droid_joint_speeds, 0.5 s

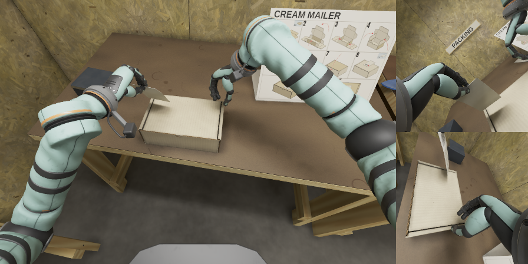R joints 68 35 -36 93 97 -105 53, 546 -64 922, -24 -2 -97, 76 62 -20, 25, tips 13 20 104, 18 59 106, 4 58 105. L joints 29 28 -12 134 34 -80 52, 528 142 989, 60 -23 -76, -75 16 -64, 0, tips 13 -35 104, 19 -43 105, 4 -44 105. Torso joints 201. Base. Head 0 45. Camera 166 1 1310, 57 0 -82, 0 -100 0

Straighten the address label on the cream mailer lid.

[0.00, 0.00, 0.00, -0.01, 0.00, 0.00, 0.00, 0.69, 0.000, 0.000, 0.000, 0.000, 0.000, 0.000, 0.000, 0.000, 0.000, -0.23, -0.49, -0.82, -0.37, -2.18, 0.96, 0.15, 1.00, 0.000, 0.000, 0.000, 0.000, 0.000, 0.000, 0.000, 0.000, 0.000, 0.000, 0.000, 0.000, 0.000, 0.00, 0.00]
